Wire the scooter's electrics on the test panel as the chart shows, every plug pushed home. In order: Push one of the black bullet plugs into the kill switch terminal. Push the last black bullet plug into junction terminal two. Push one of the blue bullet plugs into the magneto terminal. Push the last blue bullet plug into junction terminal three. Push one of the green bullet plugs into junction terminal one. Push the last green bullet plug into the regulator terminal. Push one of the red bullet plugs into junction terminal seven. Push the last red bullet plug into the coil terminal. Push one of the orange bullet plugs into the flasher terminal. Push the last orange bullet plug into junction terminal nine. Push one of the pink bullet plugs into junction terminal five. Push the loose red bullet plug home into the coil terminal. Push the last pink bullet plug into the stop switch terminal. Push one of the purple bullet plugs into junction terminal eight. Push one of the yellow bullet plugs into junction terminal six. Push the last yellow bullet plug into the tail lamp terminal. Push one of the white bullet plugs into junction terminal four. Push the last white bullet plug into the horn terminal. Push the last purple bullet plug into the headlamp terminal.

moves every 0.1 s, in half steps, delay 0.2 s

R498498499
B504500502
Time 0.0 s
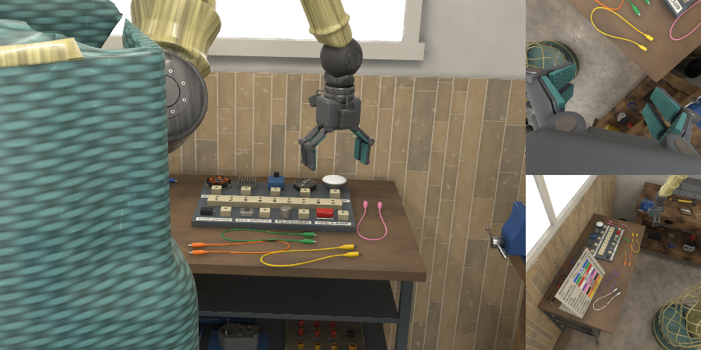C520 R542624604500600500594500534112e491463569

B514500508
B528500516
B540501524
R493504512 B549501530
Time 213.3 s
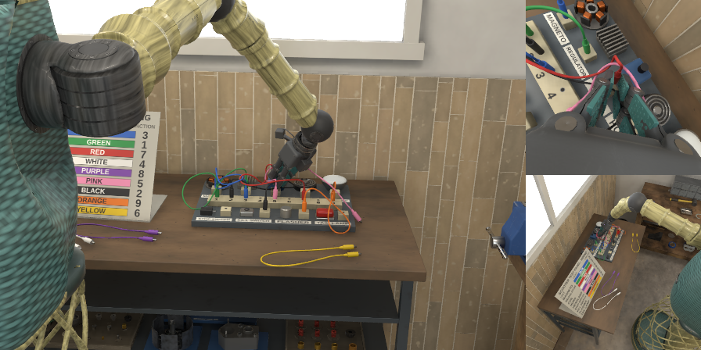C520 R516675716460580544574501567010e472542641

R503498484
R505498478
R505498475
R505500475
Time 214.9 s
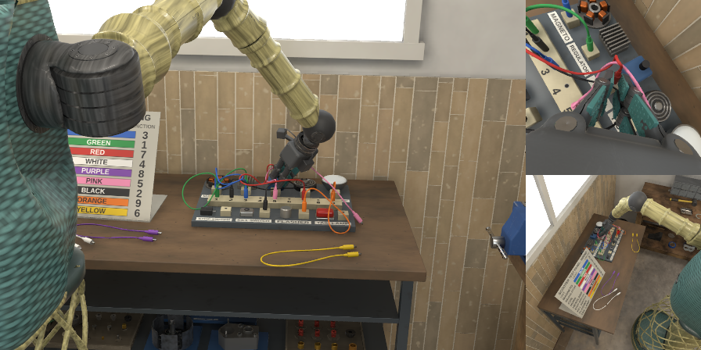C520 R517674714460580545574500567010e473540640

hold
hold
R498498499
hold
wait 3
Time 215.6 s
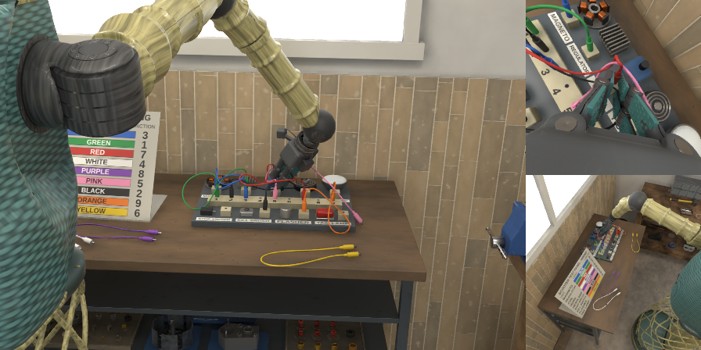C520 R517674714460580545574500567010e473540640

hold
R511498509494500495500
R520498520489500488500
R522502521484500484500
R517508517484500484500
R509514508
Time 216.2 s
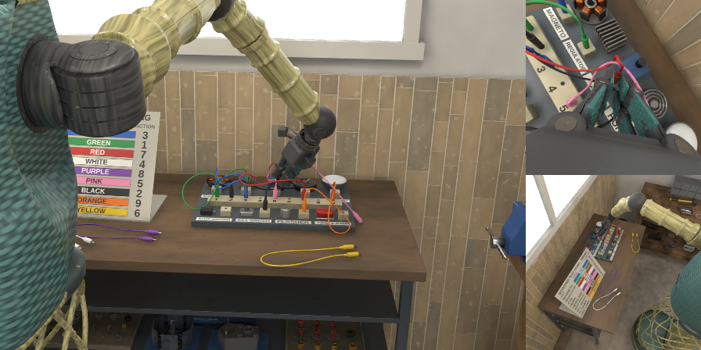C520 R519674716463583541574500567010e471542641

R503516500
R502512488
R502504478
R503498471498500499500
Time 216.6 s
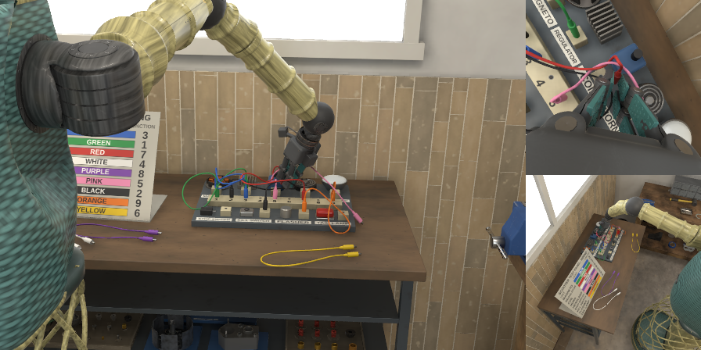C520 R522676718468588535574500567010e467546643

R504498464
R505496463
R507496467e512480495
R505498478
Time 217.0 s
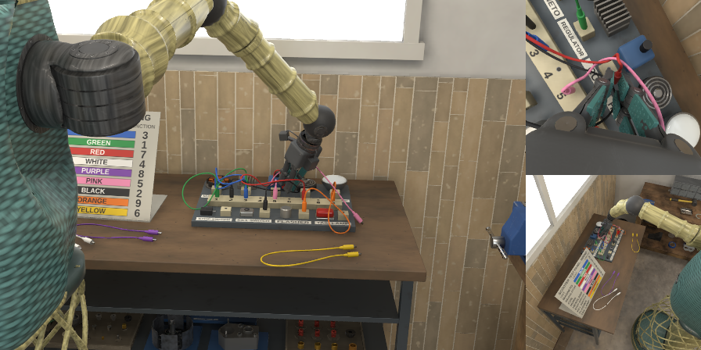C520 R523677712469588535575500567010e467544642

hold
hold
hold
R500490500502500501500
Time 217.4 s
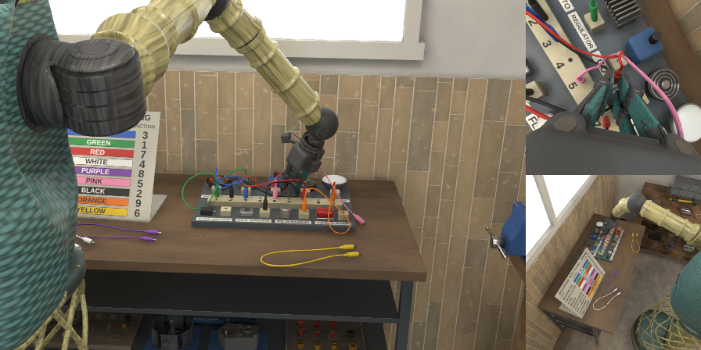C520 R524677707469588535574500567010e469541641

R499482502505500504500
R494482508508500506500
R486486514509500508500
R478492520511500512500
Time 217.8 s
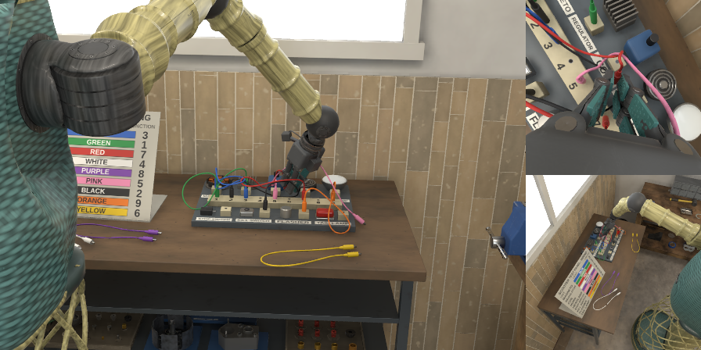C520 R524675707468588536575500567010e470540641

R472498524511500512500
R478502520509500508500
R482504516506500505500
R489502507
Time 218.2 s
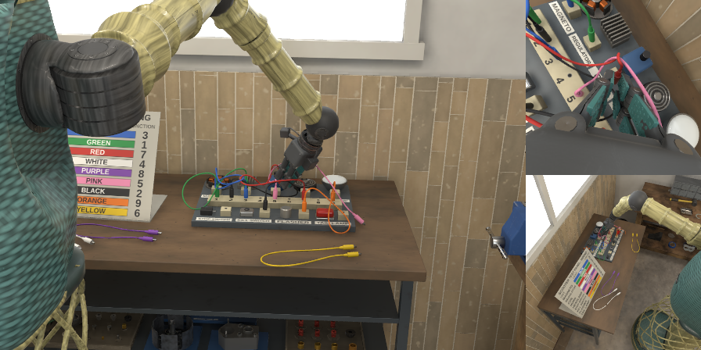C520 R519673711462582542574500567010e473539640

hold
hold
hold
R499506502
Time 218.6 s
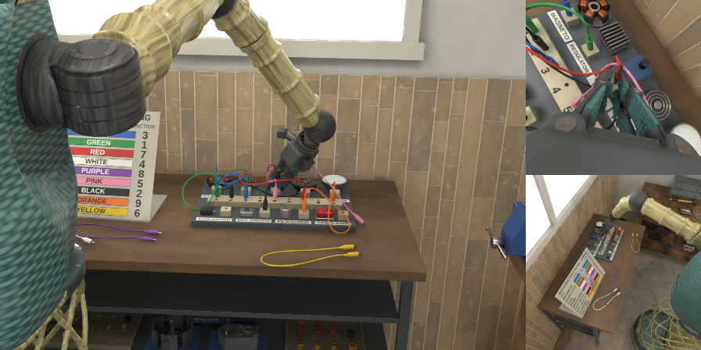C520 R517674713460580544574500567010e473540640

R499512502
R500514500
R500512500
R498508499
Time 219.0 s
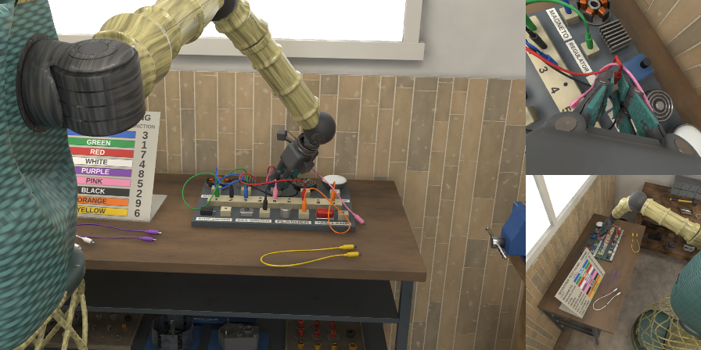C520 R517676714460580544574500567010e474541640

hold
hold
hold
R501502498
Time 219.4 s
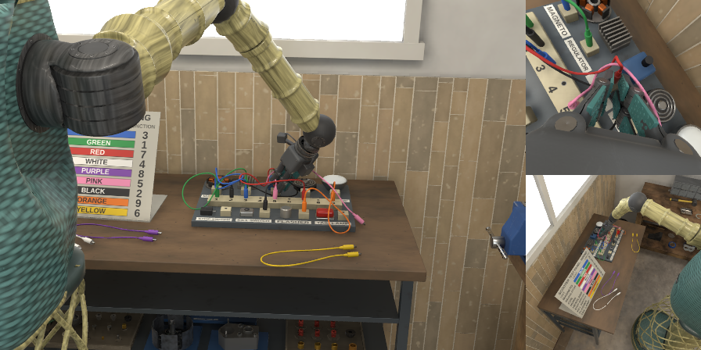C520 R517677714460580545574500567010e474542640

R504502495
R504506495
R503510497
R501512498
R501514498
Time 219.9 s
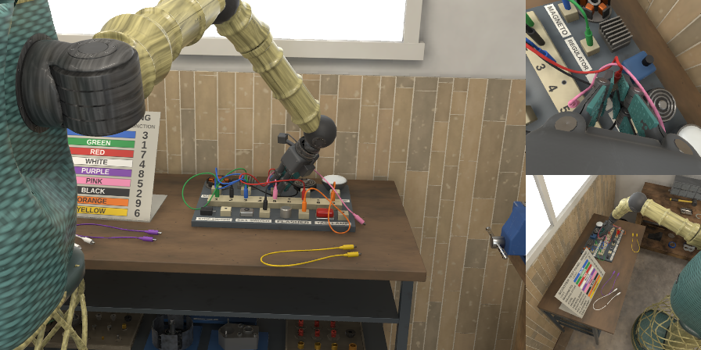C520 R517677713459580545574500567010e475543640

R501516498
R501518498
hold
hold
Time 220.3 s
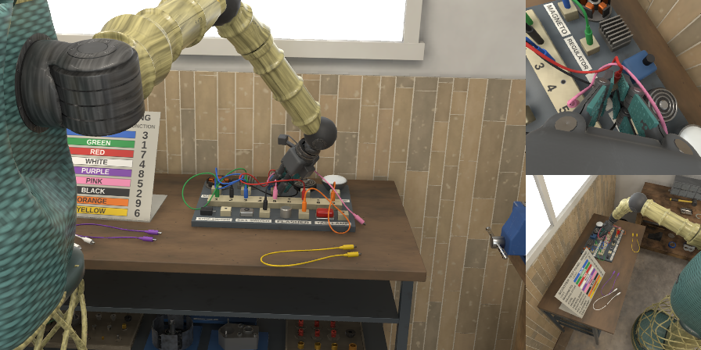C520 R517678713459579545574500567010e476544640

R501516498
R501514498
hold
hold
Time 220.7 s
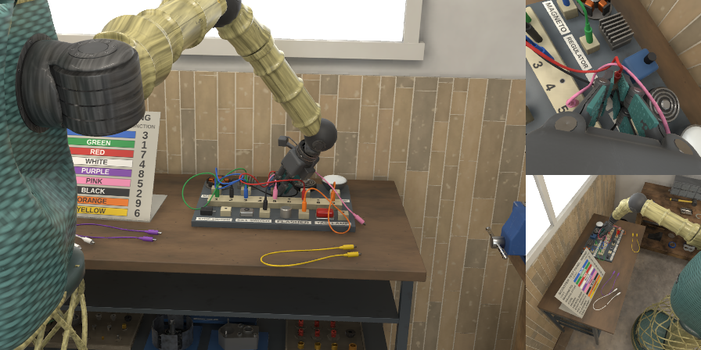C520 R517679713459579545574500567010e476544640

R501506498
R501502498497500497511
R501500498
hold
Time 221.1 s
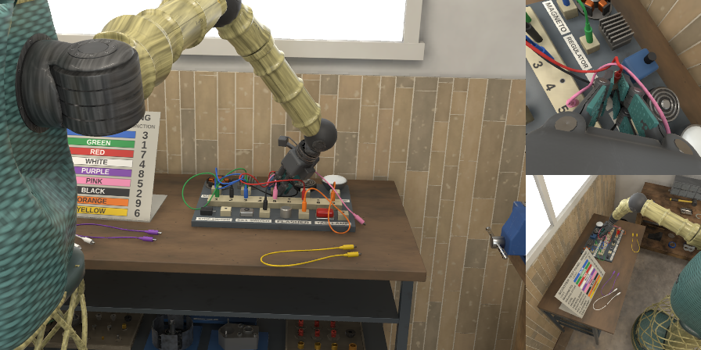C520 R518679713459579545574500567011e476544640

hold
R498496499
R502488494
R508476491
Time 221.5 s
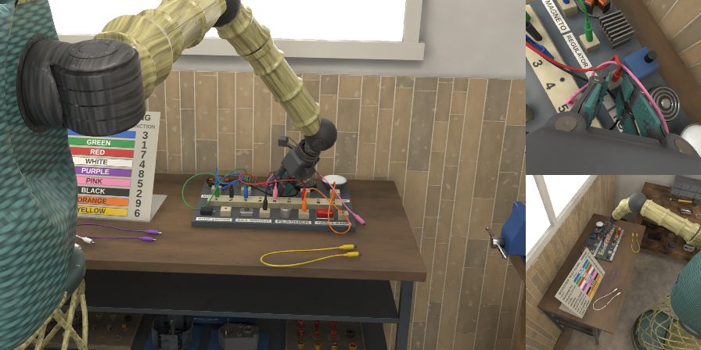C520 R518679713460580545574500567022e475544640

R513460485
R518448479
R525434474
R528426469500500500500
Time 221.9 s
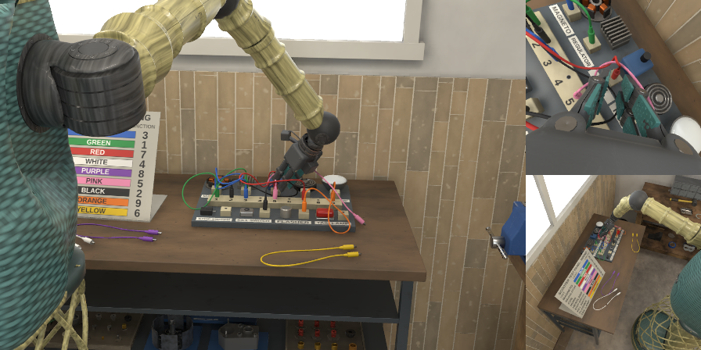C520 R520673710460580545574500567022e475540640

R527424468
R524432471
R516458484
R504486495
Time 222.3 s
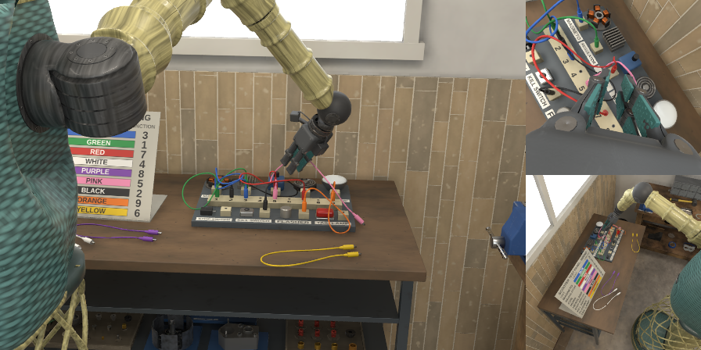C520 R526657704460580545575500567022e475527636

hold
R500502500
hold
hold
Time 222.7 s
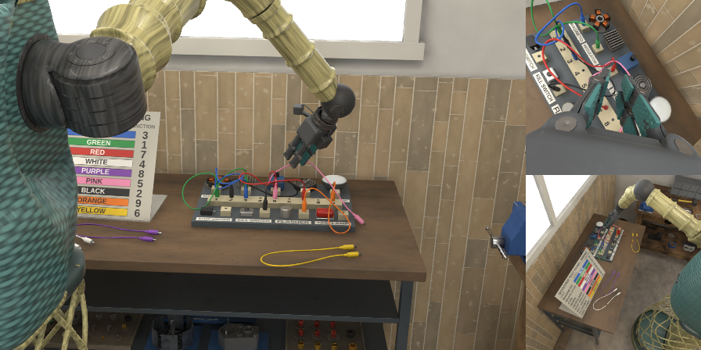C520 R527654702460580545575500567022e476523635

hold
hold
hold
R506474492503500497510
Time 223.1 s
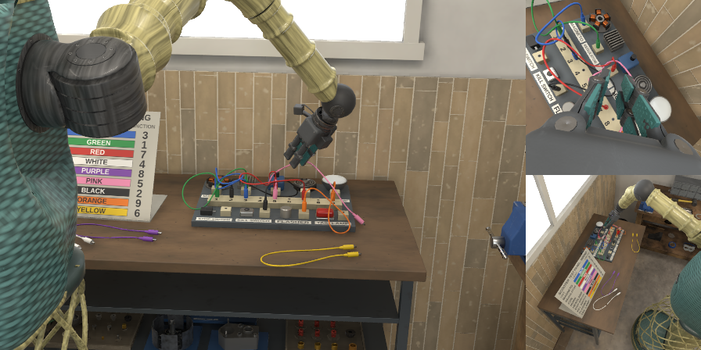C520 R527654702460580545575500567022e476523635

R513450485506500492500
R517446480515498476500e484436479
R519458477523496460500e474432478
R528466476525498451500e462442484
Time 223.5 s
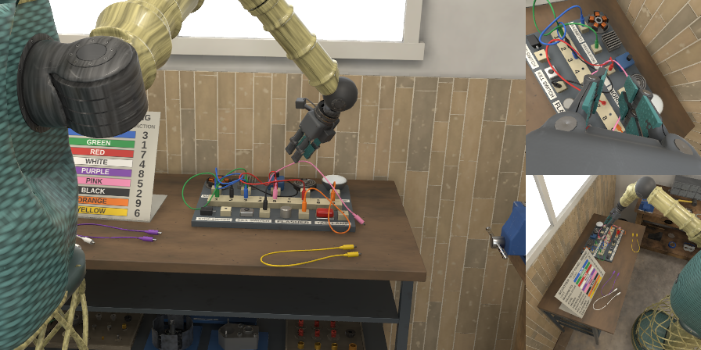C520 R530648700464580548574494567032e475518633

R535476477521500447500
R542484478513502443500
R545490478506504443500
R548492477498506443500
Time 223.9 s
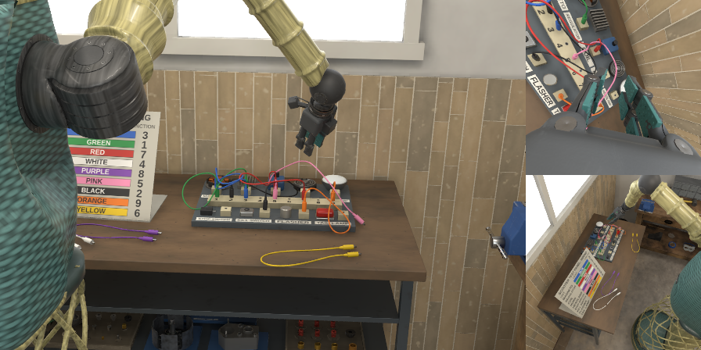C520 R536641695493579561564457564032e468506630

R549496479489508444500
R554502480478510448500
R554506482470512454500
R543510486470510467500
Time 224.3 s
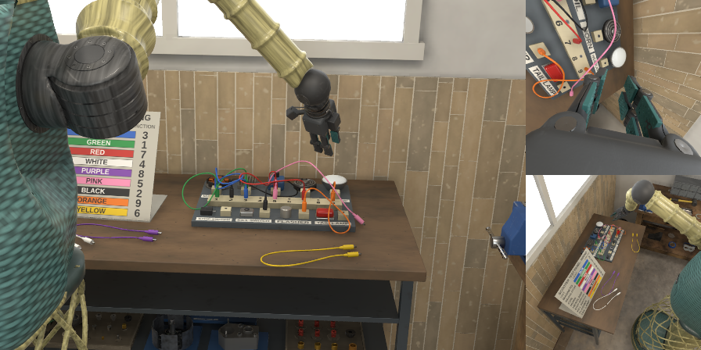C520 R547640690528577557544437564032e449510635

R532512490474508481500
R526512491475508487500e550472487
R525512492475506489500e593446470
R524514494481504492500e629434454
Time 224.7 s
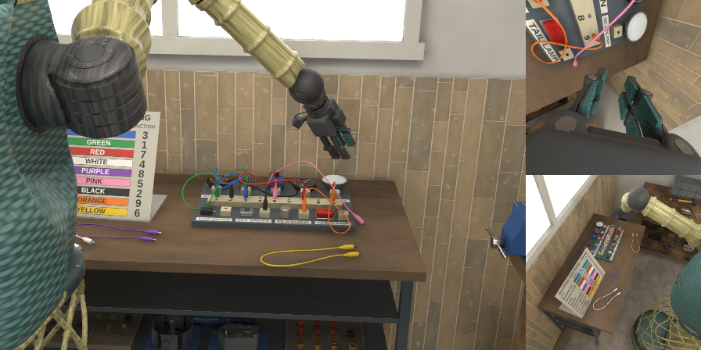C520 R556642687547580538536444574032e442516638

R518512497488502495500e651436441
R507504501490500499500e654444431
R499500502492500501500e628462438
R500500503492500501500e588484457
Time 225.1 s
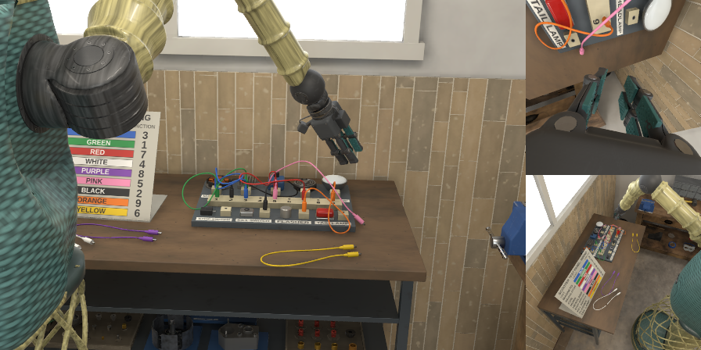C520 R561645686552581526535452580032e467504629

R503504500492500501500
R503506500490502502500
R507508498492502501500
R508508496492500501500e524510494
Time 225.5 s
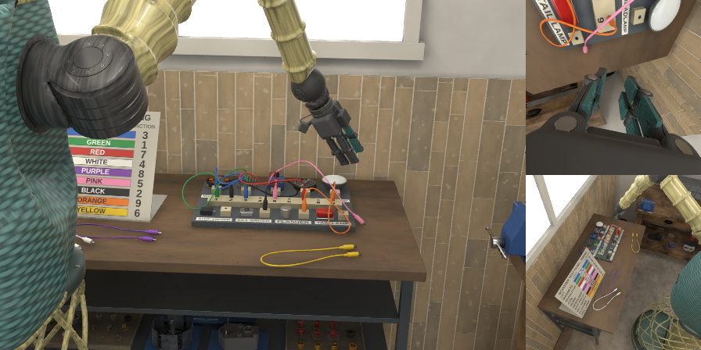C520 R561645686552583520535458583032e487500619

R505508497492500501500
R503506500490500499500
R503506500490500499500
R508514499485500503500
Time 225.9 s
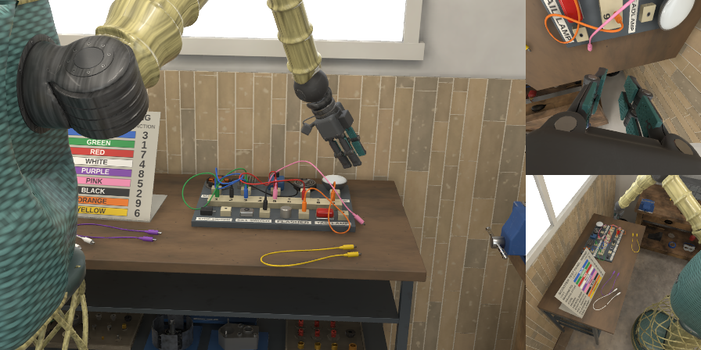C520 R563647685552584514536464586032e494501617

R517528498470500511500
R520542498457500517500
R521550500454496524500
R514554502455492532500
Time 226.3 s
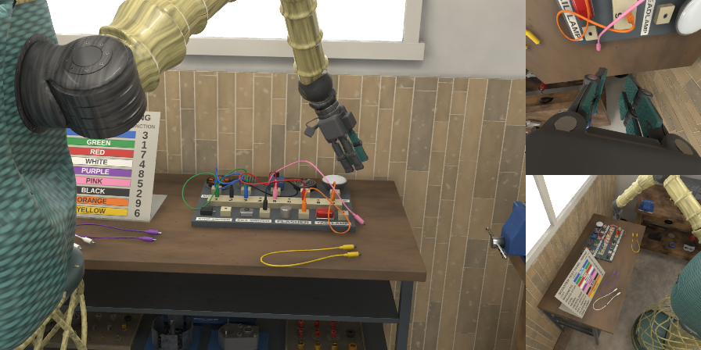C520 R565652685548588498538482591032e506508614

R509554502459492536500
R507556501468492536500
R506554499481494523500
R504548498
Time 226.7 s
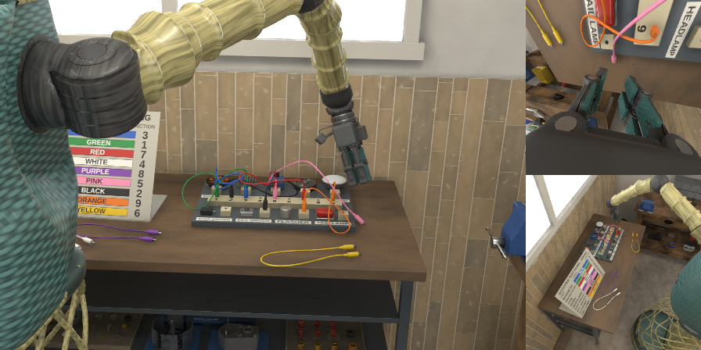C520 R568664686526592470533521592032e520532614

R497524500
hold
R496496499
hold
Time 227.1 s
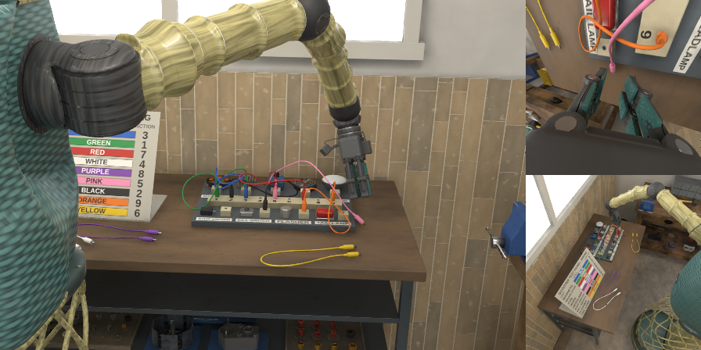C520 R569672685520592465529528591032e521547616

hold
hold
R499498502
hold
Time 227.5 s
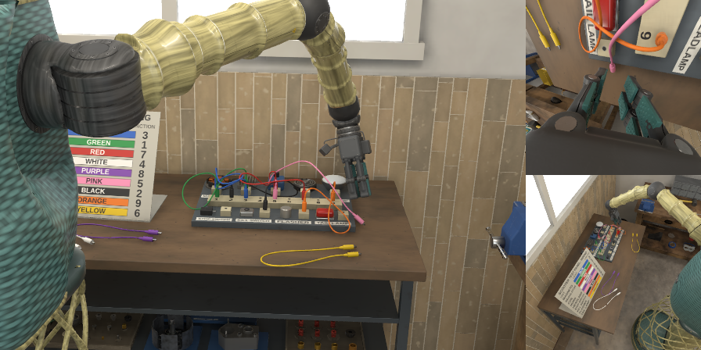C520 R569672685521592466529528591032e521546616

hold
hold
R499510489507492498490
R500522479515482494500
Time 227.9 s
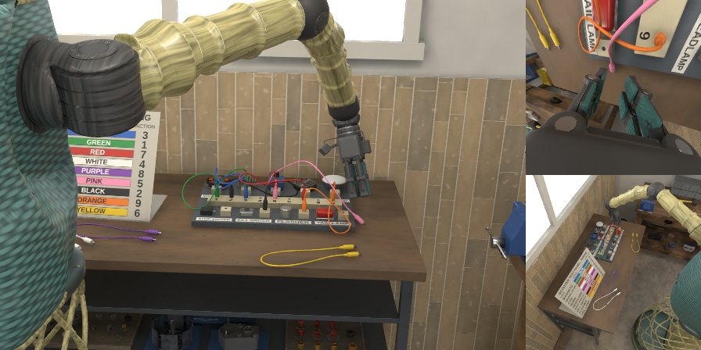C520 R569672686521592466529528592032e521547616

R499524473518480491500
R499524476518482491500e513466482
R504528483509488495500e510490488
R508532491e507514495
